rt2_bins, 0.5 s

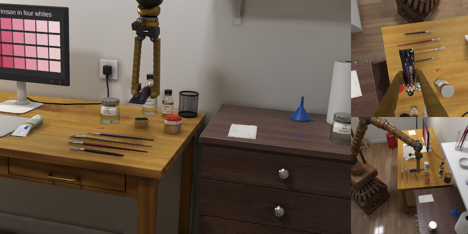R 812 418 165, -1 0 -100, -71 70 1, 41. Camera 124 -919 490, 50 82 -26, 86 -51 5

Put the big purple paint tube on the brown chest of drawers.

0 202 72 124 128 128 128 186
